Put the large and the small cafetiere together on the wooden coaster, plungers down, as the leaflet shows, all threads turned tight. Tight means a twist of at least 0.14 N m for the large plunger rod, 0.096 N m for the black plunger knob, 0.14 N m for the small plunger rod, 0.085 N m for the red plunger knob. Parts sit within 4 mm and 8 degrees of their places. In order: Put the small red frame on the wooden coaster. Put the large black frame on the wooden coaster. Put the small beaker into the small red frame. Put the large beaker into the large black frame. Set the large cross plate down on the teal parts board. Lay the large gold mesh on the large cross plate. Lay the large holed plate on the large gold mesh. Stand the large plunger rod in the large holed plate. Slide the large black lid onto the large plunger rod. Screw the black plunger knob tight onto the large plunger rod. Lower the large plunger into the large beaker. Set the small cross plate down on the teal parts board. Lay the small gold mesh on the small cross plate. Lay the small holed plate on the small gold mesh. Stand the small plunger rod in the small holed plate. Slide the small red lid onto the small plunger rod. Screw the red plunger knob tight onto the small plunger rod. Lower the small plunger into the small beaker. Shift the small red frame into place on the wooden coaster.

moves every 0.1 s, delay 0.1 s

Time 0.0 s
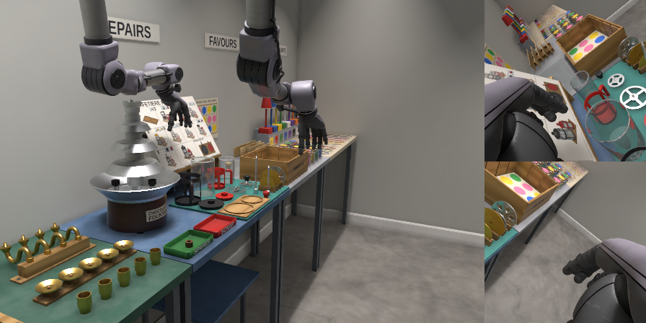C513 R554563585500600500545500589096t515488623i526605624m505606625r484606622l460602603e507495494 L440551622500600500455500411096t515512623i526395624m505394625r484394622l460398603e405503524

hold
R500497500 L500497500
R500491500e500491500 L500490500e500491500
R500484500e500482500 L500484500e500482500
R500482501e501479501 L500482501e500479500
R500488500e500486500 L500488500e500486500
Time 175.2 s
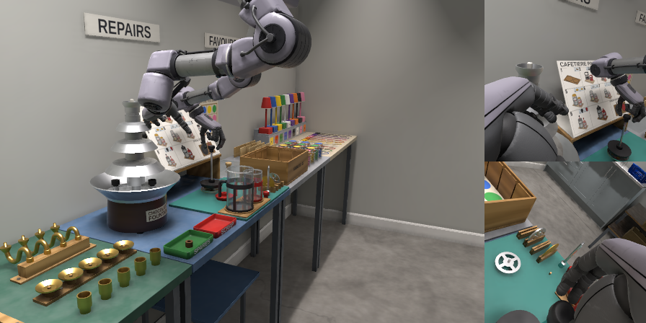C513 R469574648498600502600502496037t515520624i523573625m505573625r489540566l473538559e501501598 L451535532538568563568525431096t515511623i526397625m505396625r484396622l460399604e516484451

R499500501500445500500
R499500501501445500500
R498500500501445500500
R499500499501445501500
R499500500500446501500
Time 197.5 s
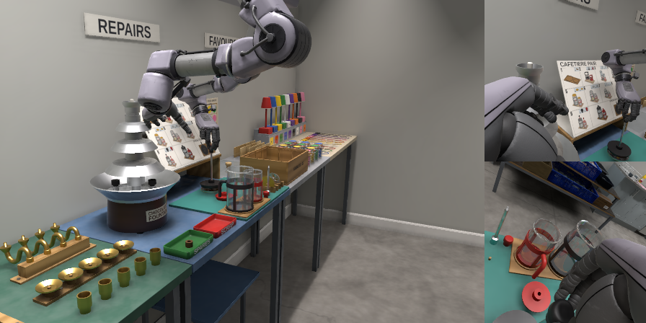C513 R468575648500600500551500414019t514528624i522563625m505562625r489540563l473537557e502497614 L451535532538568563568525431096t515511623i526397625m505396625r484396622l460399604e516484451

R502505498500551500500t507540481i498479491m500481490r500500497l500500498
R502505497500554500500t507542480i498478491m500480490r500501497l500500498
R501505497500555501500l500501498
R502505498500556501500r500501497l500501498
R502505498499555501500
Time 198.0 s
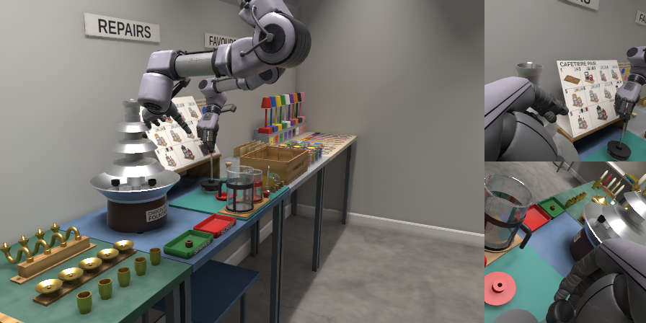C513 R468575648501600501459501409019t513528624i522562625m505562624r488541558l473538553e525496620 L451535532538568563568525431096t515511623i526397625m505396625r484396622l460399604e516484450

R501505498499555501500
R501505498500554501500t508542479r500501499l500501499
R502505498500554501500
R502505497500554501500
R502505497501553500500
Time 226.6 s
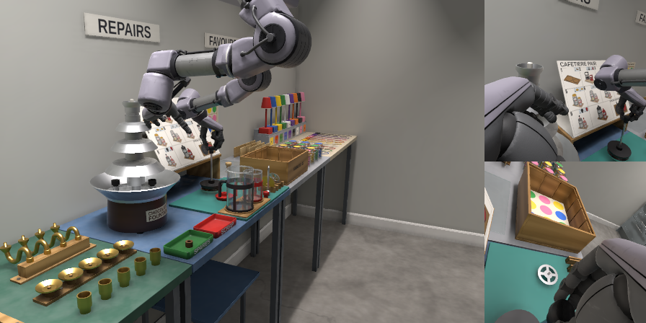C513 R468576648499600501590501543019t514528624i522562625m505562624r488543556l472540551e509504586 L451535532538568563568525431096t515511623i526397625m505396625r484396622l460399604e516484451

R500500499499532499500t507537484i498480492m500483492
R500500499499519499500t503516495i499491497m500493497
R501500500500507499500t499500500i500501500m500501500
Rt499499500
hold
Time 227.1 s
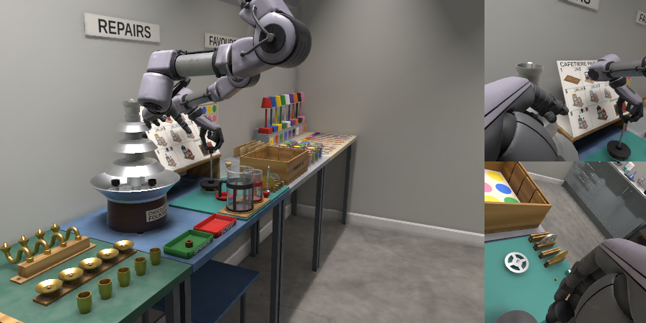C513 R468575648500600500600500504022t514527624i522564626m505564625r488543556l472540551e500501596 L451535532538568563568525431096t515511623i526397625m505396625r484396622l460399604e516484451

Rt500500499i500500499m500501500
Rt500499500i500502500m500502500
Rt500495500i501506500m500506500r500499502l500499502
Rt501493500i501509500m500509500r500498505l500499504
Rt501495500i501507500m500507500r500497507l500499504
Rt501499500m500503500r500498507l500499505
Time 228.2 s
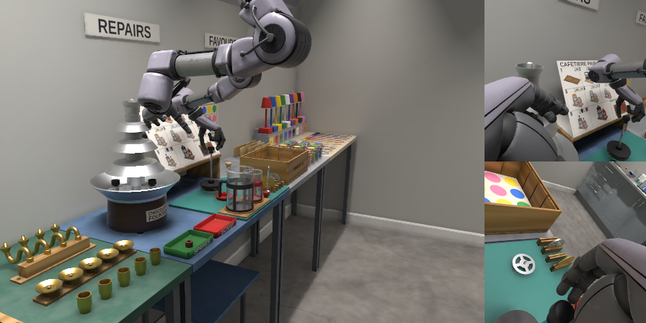C513 R468575648500600499597500523037t515521624i523573625m505573625r489540566l473538559e501502594 L451535532538568563568525431096t515511623i526397625m505396625r484396622l460399604e516484451

R501500499500445501500
R500500500500444501500
R500500500501445501500
R500500499501444501500
R501500499501445501500
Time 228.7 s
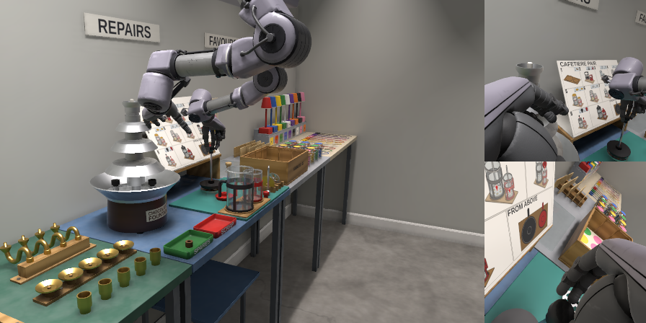C513 R468576648500600499532501595037t515521624i523573625m505573625r489540566l473538559e521505579 L451535532538568563568525431096t515511623i526397625m505396625r484396622l460399604e516484451

R501500500500445501500
R501499500500444501500
R500499500500446501500
R500499500500451501500
R500499501500451501500
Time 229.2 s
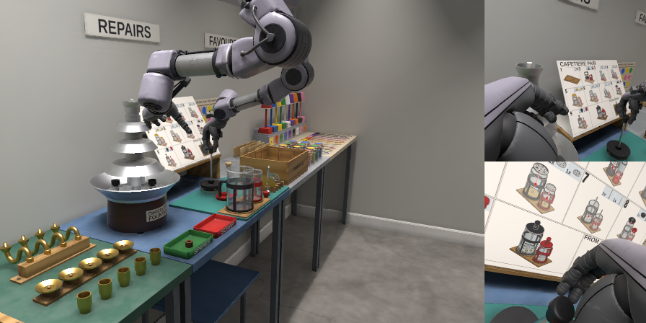C513 R468576647501600500437501578037t515521624i523573625m505573625r489540566l473538559e544502582 L451535532538568563568525431096t515511623i526397625m505396625r484396622l460399604e516484450

R501499501500451501500
R500499500499452501500
R500499500499451501500
R500498501499447501500
R500498501499446500500
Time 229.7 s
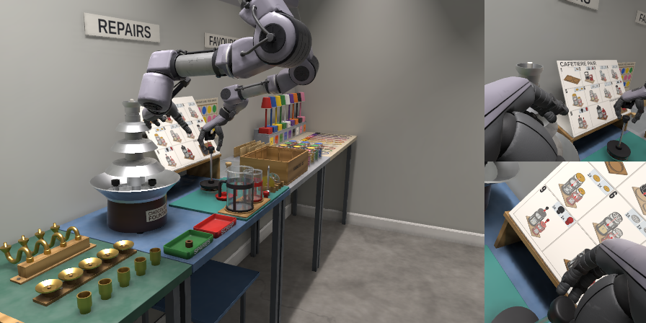C513 R469576647501600501400501497037t515521624i523573625m505573625r489540566l473538559e552496603 L451535532538568563568525431096t515511623i526397625m505396625r484396622l460399604e516484450

R499498500498446500500
R499499500498443500500
R500499501498444500500
R500499501499444500500
R500498500499449500500
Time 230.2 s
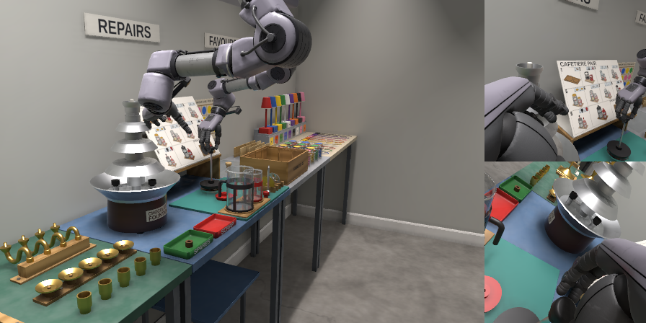C513 R469576648500600501449501414037t515521624i523573625m505573625r489540566l473538559e534496619 L451535532538568563568525431096t515511623i526397625m505396625r484396622l460399604e517484451

R499498500499469499500
R500499500499489499500
R501500500
hold
hold
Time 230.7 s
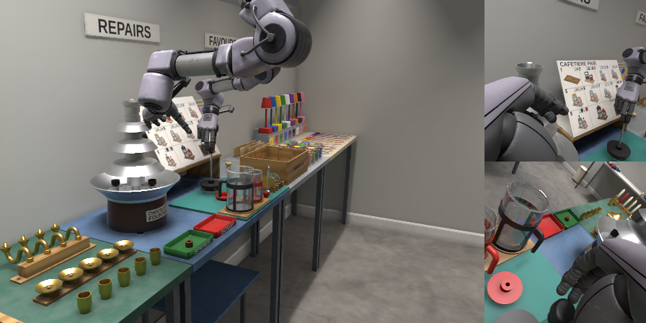C513 R468575648500600500485500401037t515521624i523573625m505573625r489540566l473538559e520496620 L451535532538568563568525431096t515511623i526397625m505396625r484396622l460399604e516484451

R499500499
R498501498t500501500i500498500m500499500
Rt500504500i500495500m500496500
R499500500
Rt500504500i500495500m500496500
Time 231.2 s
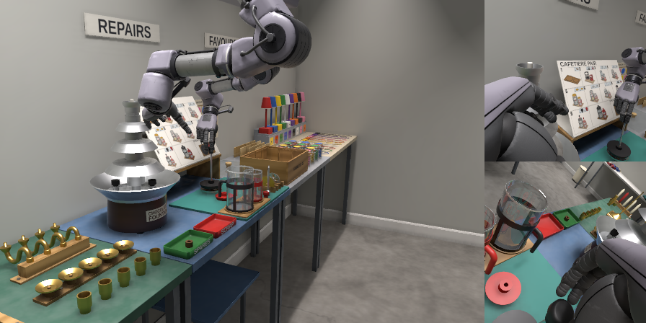C513 R468576647500600500485500401033t515523624i523570625m505571625r489540566l473538559e519497619 L451535532538568563568525431096t515511623i526397625m505396625r484396622l460399604e516484451

Rt500503500i500495500m500496500
Rt500503500i500495500m500496500
Rt500503500i500495500m500496500
Rt500499500i500499500m500496500
Rm500496500
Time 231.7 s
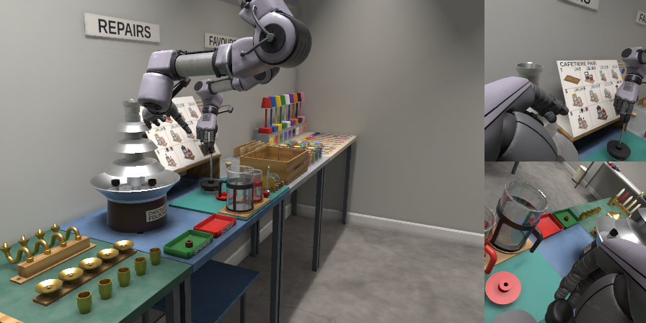C513 R468576647500600500485500401024t515526624i522565626m505565625r489540566l473538559e519496620 L451535532538568563568525431096t515511623i526397625m505396625r484396622l460399604e516484451

Rm500496500
Rm500498500
Rt502517496i499491498m500494498r500500499l500500499
Rt503528492i499486496m500490495r500500497l500500497
Rt502521494i499490497m500492496
R500498500t502524493i499487496m500490495r500500497
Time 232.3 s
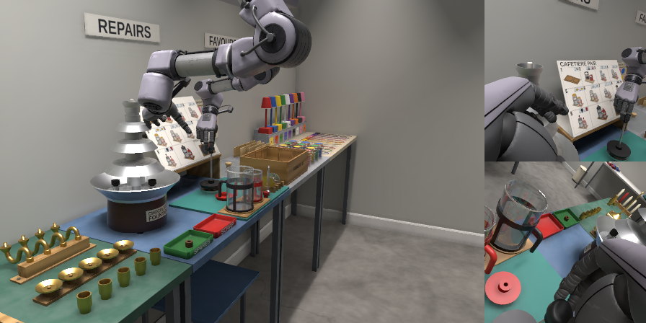C513 R468576647500600500485500401020t515527624i522563625m505562625r489540565l473538558e519496620 L451535532538568563568525431096t515511623i526397625m505396625r484396622l460399604e516484451

R500490500t503527490i499485494m500488494r500500497l500500498
R500479500t503529489i499484494m500487493l500500498
R500464501t503531488i499482493m500485493r500500497l500500498
R500453501t504533487i498481493m500484493r500501497l500501498
R500447501t504537484i498479492m500482491l500501498
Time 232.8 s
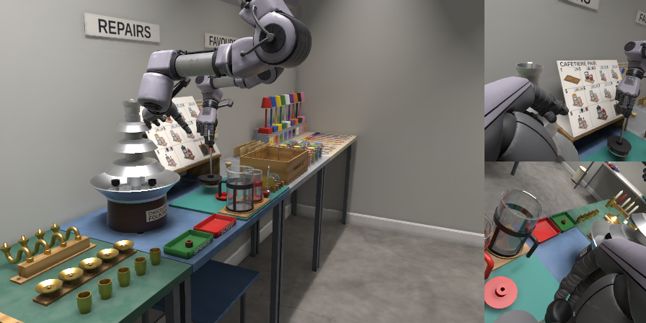C513 R468567647500600500485500401019t515528624i522563625m505561625r489540560l473538554e524496621 L451535532538568563568525431096t515511623i526397625m505396625r484396622l460399604e516484450

R500447500t505540481i498477491m500480490r500501497l500501498
R500447500t506542479i498476490m500479489r500501498l500501498
R500448500
R500449501r500501499l500501499
R500454501
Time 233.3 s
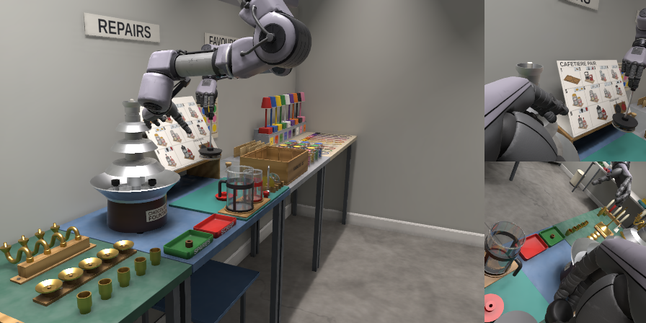C513 R468538647500600501485500401018t514528624i522563625m505561625r488542556l472539551e537488632 L451535532538568563568525431096t515511623i526397625m505396625r484396622l460399604e516484450

R499471501
hold
hold
R500500500
hold
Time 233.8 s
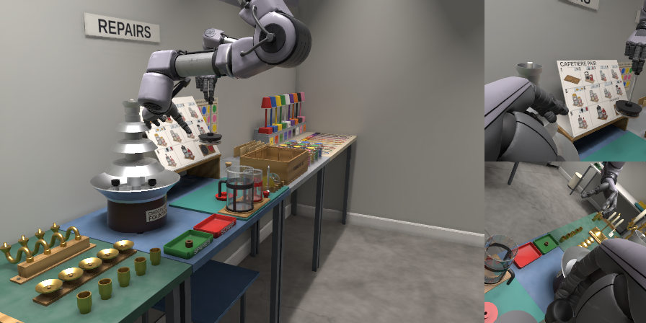C513 R468526647500600500485500401018t514528624i522563625m505561625r488543556l472540551e540481639 L451535532538568563568525431096t515511623i526397625m505396625r484396622l460399604e516484450

hold
hold
B499500500
B494502500
B485505500
B475509500
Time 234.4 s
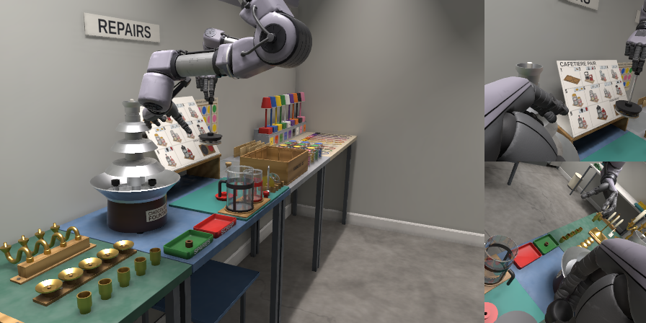C513 R468525647500600500485500401018t514528624i522563625m505561625r488543556l472540551e541481638 L451535532538568563568525431096t515511623i526397625m505396625r484396622l460399604e517484450

B465512500
B457515500
B449517500
B445519499
B441521499
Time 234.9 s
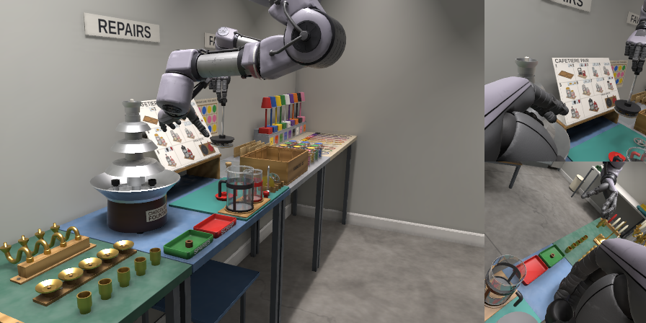C513 R483526631500600500485500401018t514528624i522563625m505561625r488543556l472540551e556481623 L466535517538568563568525431096t515511623i526397625m505396625r484396622l460399604e532484435

B437522500
B436522500
B436521500
B439520500
B444519500
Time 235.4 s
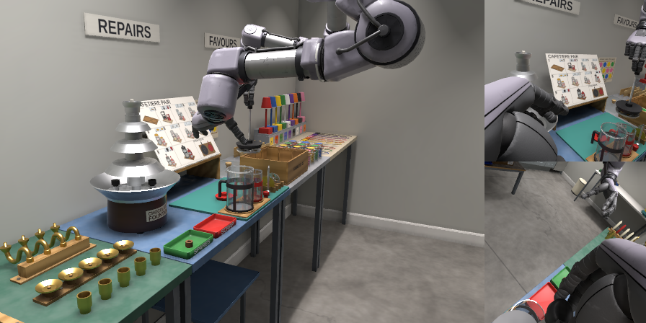C513 R508526606500600500485500401018t514528624i522563625m505561625r488543556l472540551e581481597 L491535491538568562568525431096t515511623i526397625m505396625r484396622l460399604e557484409

B449518500
B456515500
B464513500
B473509499
B483506499
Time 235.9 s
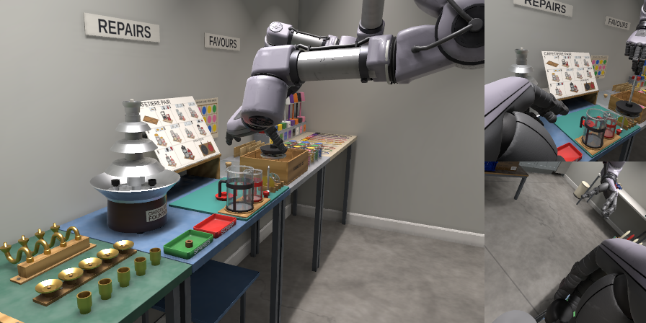C513 R528526586500600500485500401018t514528624i522563625m505561625r488543556l472540551e601481578 L511535471538568563568525431096t515511623i526397625m505396625r484396622l460399604e576484389

hold
hold
R499499501
hold
hold
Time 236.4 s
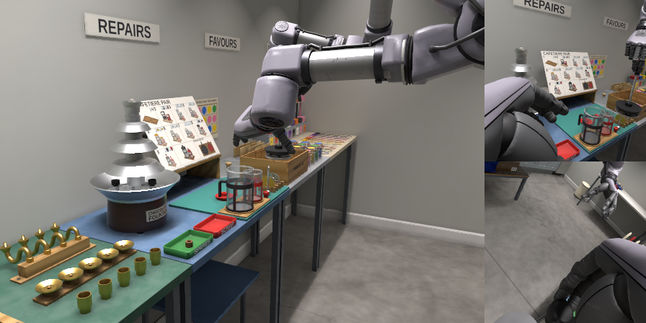C513 R531526583500600500485500401018t514528624i522563625m505561625r488543556l472540551e604481574 L514535468538568563568525431096t515511623i526397625m505396625r484396622l460399604e579484386

hold
hold
Rt508541480
hold
hold
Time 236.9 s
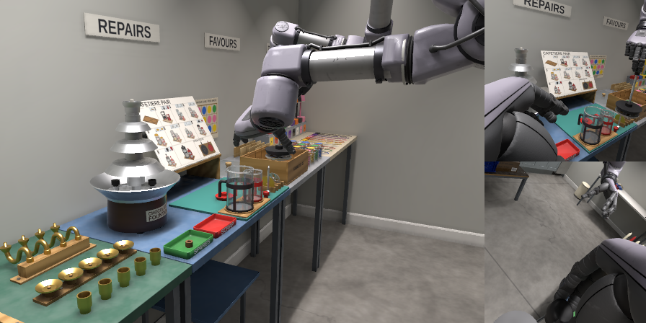C513 R531526583500600500485500401018t515528624i522563625m505561625r488543556l472540551e604481574 L514535468538568563568525431096t515511623i526397625m505396625r484396622l460399604e579484386

hold
hold
hold
Rt503542479
R499498499 L499500501500500499500
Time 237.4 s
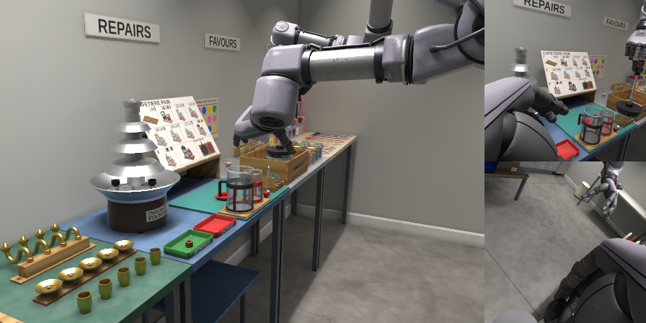C513 R531526583500600500485500401018t517528624i522563625m505560625r488543556l472540551e604481574 L514535468538568563568525431096t515511623i526397625m505396625r484396622l460399604e579484386

R489489492498502501500 L489499510503502488500
R476479483495505503500 L478498520506505475500
R469473479493505504500 L469495523506506468500
R471471478493505503500 L468494520504506466500r500499500
R473471478493505503500 L468492518501505466500m500499500
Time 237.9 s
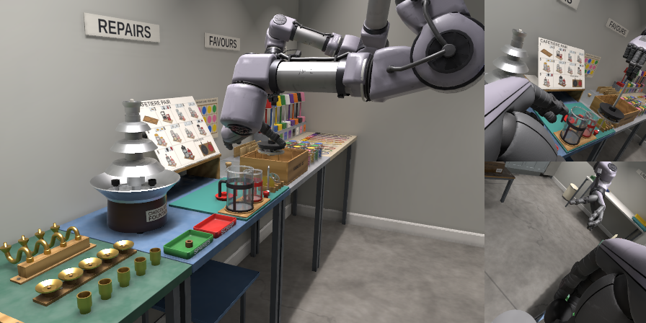C513 R523518577496600494480493402018t516528624i522563625m505560625r488543556l472540551e599483574 L507534475560549563569508428096t515511623i526397625m505396625r484396622l460399604e564494390

R474471478492505503500 L468491516499505467500
R474470478492504503500 L469491516498505467500
R474470478492504504500 L471491515497505467500
R474470478492504504500 L472491515496504466500i500498499
R474471478492504503500 L474491515496504467500
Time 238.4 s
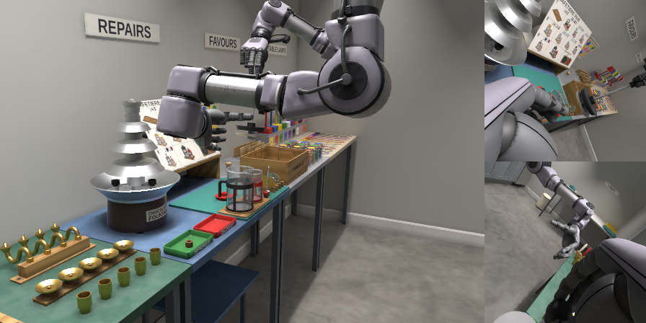C513 R508502564489598481472479406018t516528624i522563625m505560625r488543556l472540551e588486572 L491527484583502555552465422096t515511623i526397625m505395625r484395622l460399604e536503402

R474470479492504504500 L475491516496504468500
R474469479491504504500 L475491517495505467500
R475469479490504504500 L476491518495506467500t500501500m500499500r500499500
R475470479490503504500 L477491517495506468500
R475470479490503504500 L478490518495507468500
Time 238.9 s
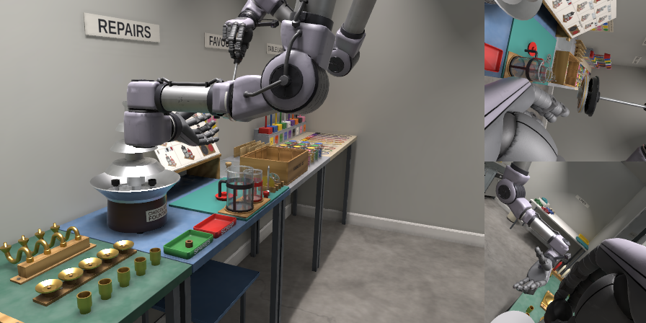C513 R493486552481593468468463413018t515528624i522563625m505560625r488543556l472540551e574488568 L477520493575456549513436424096t515511623i525400626m505395625r484395622l460399604e516503415

R475469479490504503500 L477488519494508467500i501495499l500499500
R475468479490504503500 L476486519494509467500
R476469480489503503500 L477485519495509469500
R477468480489503503500t504541480 L477484519495511469500
R479469481489502503500 L479483518495511471500
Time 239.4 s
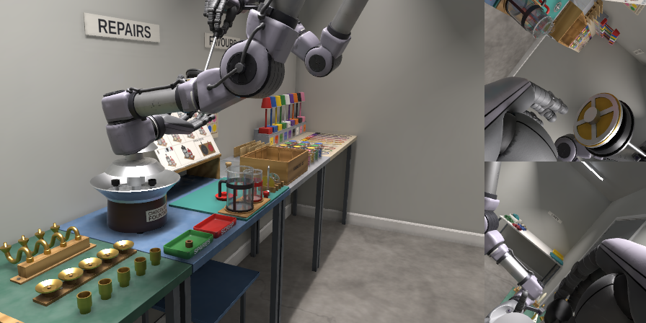C513 R479469541474584453465446423018t515528624i522563626m505560625r488543556l472540551e558489561 L464512503544423547461437433096t515512623i526395625m505394625r484394622l461399604e500497429

R487479487493501502500 L487488512496508481500
R496493495497501501500 L496496504
hold
hold
hold
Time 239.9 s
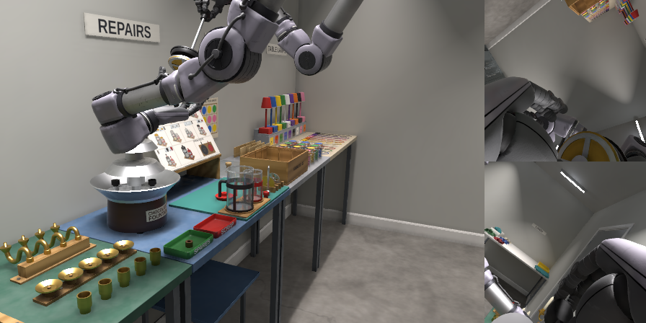C513 R473460535470578445465438430018t514528624i522563626m505561625r488543556l472540551e551488557 L458507509526416548437448443096t515512623i526395624m505394625r484394622l461400604e492492435

R500499500
hold
hold
hold
hold
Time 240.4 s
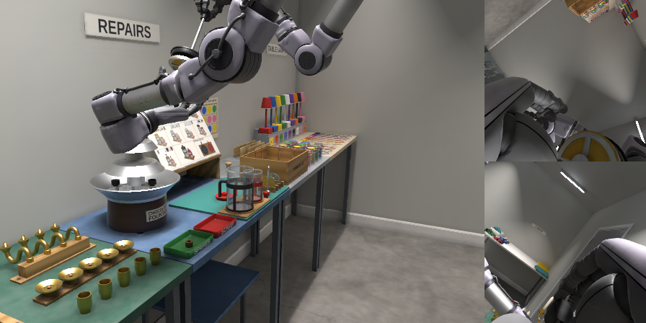C513 R473460535470578445465438430018t514528624i522563626m505561626r488543556l472540551e551488557 L458507509527416548437448443096t515512623i526395624m505394625r484394622l461400604e492492435

hold
hold
hold
hold
Rt507541480m500478487
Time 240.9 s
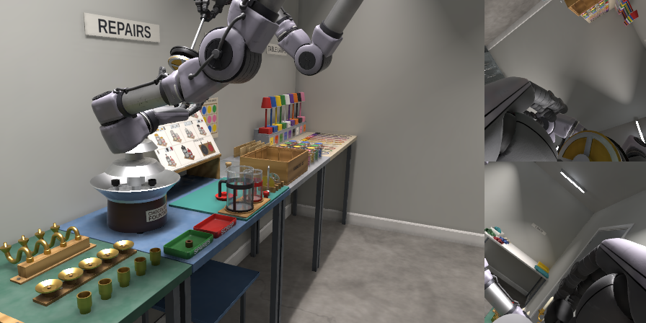C513 R473460535470578445465438430018t514528624i522563626m505561626r488543556l472540551e551488557 L458507509527416548437447443096t515512623i526395624m505394625r484394622l461400604e492492435

hold
hold
hold
hold
hold
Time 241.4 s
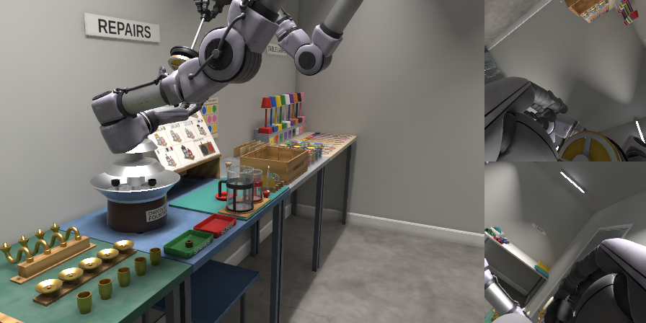C513 R473460535470578445465438430018t514528624i522563626m505561625r488543556l472540551e551488557 L458507509527416548437447443096t515512623i526395624m505394625r484394622l461400604e492492435

hold
hold
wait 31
Ri498475489m500478486
Rt507541480
hold
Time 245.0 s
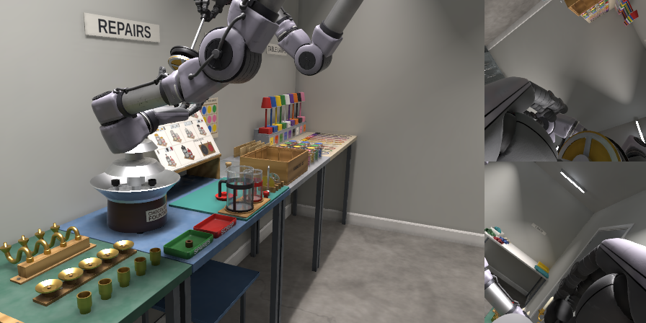C513 R473460535470578445465438430018t514528624i522563626m505561625r488543556l472540551e551488557 L458507509527416548437447443096t515512623i526395624m505394625r484394622l461400604e492492435

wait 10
Rt505541481m500479488
hold
hold
hold
hold
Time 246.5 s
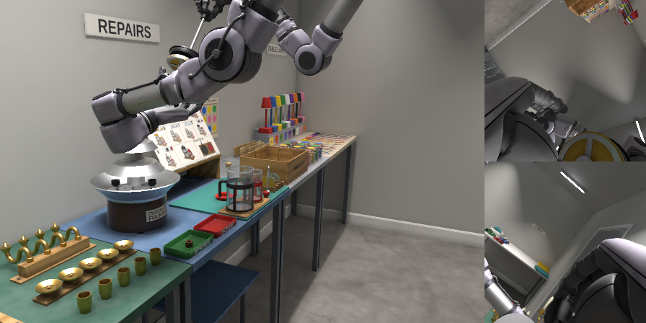C513 R473460535470578445465438430018t516528624i522563626m505560625r488543556l472540551e551488557 L458507509527416548437447443096t515512623i526395624m505394625r484394622l461400604e492492435

hold
hold
hold
hold
hold
hold
Rt504541481
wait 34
L499492501499500501500
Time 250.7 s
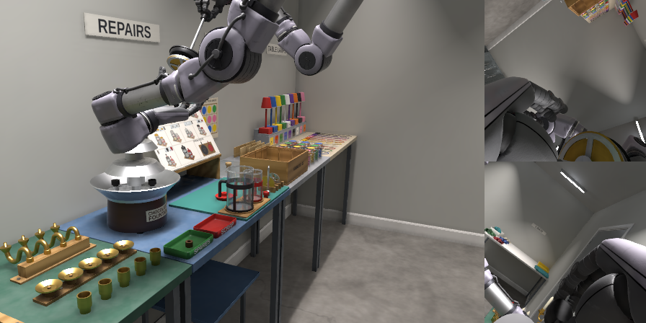C513 R473460535470578445465438430018t515528624i522563625m505560625r488543556l472540551e551488557 L458507509527416548437447443096t515512623i526395624m505394625r484394622l461400604e492492435

L499484503498501502500
L501483505498501502500
R500499500499500501500 L503485507
L504486508499500500500
L504488507
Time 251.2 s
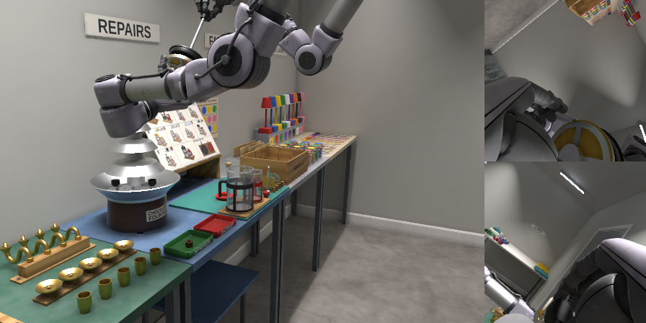C513 R473460535470578445465437430018t515528624i522563625m505560625r488543556l472540551e551488557 L458500511529418550438444445096t515512623i526395624m505394625r484394622l461400604e495494434

L502492504
R500500501
hold
Lt500495501i499505501m500502500r500502500l500502501
Lt500491501i499509501m500505500r500505500l501505502
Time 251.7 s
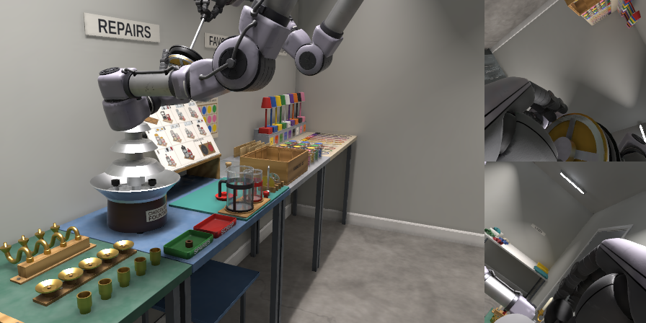C513 R473460535470578445465437430018t515528624i522563625m505560625r488543556l472540551e552488557 L459497513529418550438444445096t515511623i526395624m505394625r484394622l461400604e498495434

Lt500489501i499511501m500508500r501508500l501507503
Lt500489500i499510500m500510500r501510500l502507503
Lt499500500i500499500m500511500r501511500l501506502
Lt500497500i500501500m500499500r501507500
Lt500486501i499507501m500502500l500498499
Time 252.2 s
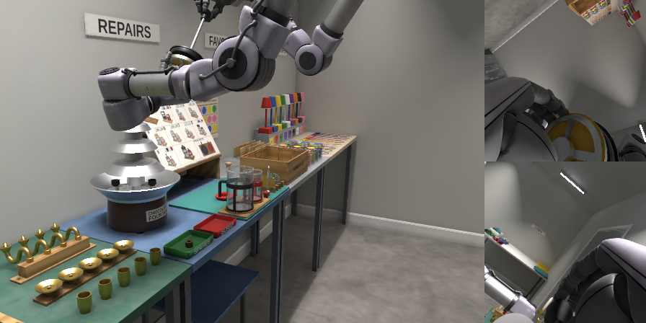C513 R473460535470578445465437430018t515528624i522563625m505560625r488543556l472540551e552488557 L459497513529418550438444445086t515504624i525404625m505403625r485407622l463413610e498495434

Lt501472501i499513501m500503500
Lt502466499i499517501m500508500r500504500
Lt502468499m500509500r500505500
Lt503469499i499518501m500510500l499497499
Lr500506500
hold
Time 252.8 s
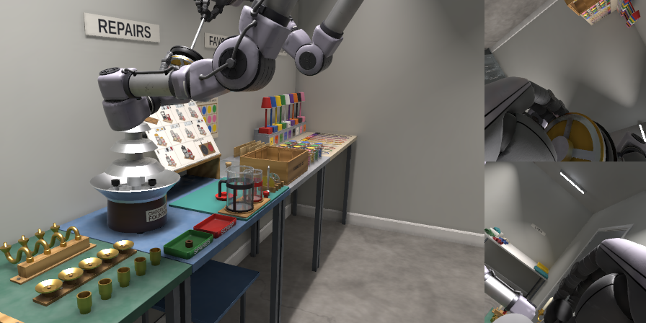C513 R473460535470578445465437430018t515528624i522563625m505560625r488543556l472540551e552488557 L459497513529418550438444445082t514500624i525405625m505402625r485408622l463412610e498495434

L500500500501498502500
L500500500505486509500
L499500500509473517500
L500500499511467521500
L500499498512465522500
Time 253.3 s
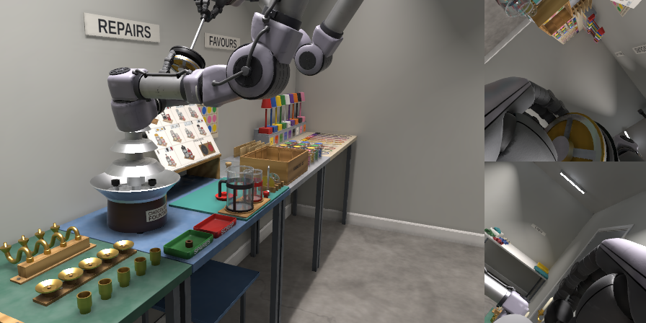C513 R473460535470578445465437430018t513528624i522562625m505561625r488543556l472540551e552488557 L459497513530418550465442426082t516500624i525405625m505402625r485409621l463412609e504499430

L500499499512465521500
L500500499512464521500
L500500499512465521500
Rt511541481i498477490m500477486 L500500498511466520500t500469498r500506500
L500500499507479512500
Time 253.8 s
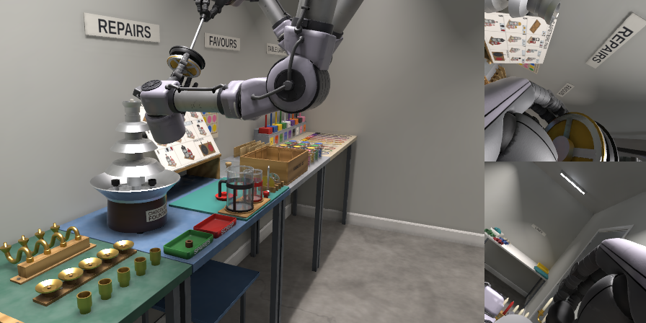C513 R473460535470578445466437430018t508528624i522561625m505562625r488543556l472540551e552488557 L459496512530418549538463415081t516500625i525405625m505403625r485409621l463411609e521504425

Rt515541481m500476486 L500500500503492504500
L499500500
R500499500t516542481
Lt499469499
Rt516542480 L499500500500498502500
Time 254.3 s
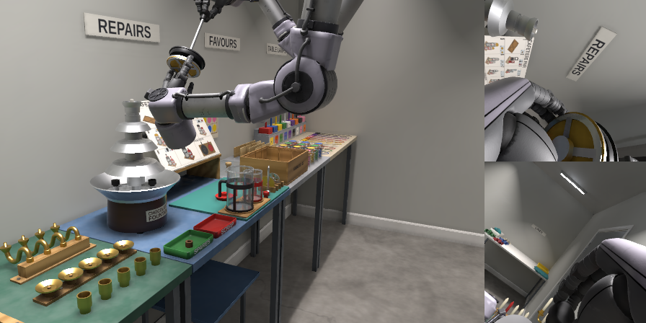C513 R473460535470578445466437430018t509528624i522560625m505562625r488543556l472540551e552488557 L459496512529418549551469419081t516500624i525405625m505403625r485409621l463411609e524504426

L500500500503490506500
L500500499506483510500
L501501500504487508500
L500500500501495503500t498469498i499517501
hold
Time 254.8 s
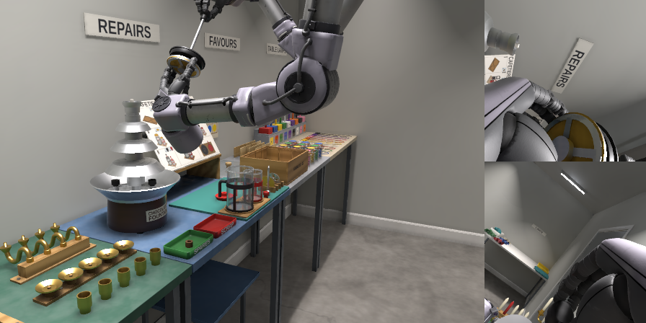C513 R473460535469578445466437430018t511527624i522561625m505561625r488543556l472540551e551488557 L459496512530418550566480428081t516500625i525405625m505403625r485409621l463411609e526504427

R500499500499501499500t515543479 L500500500500499500500
hold
hold
L500500500502493504500
L500500499504488507500
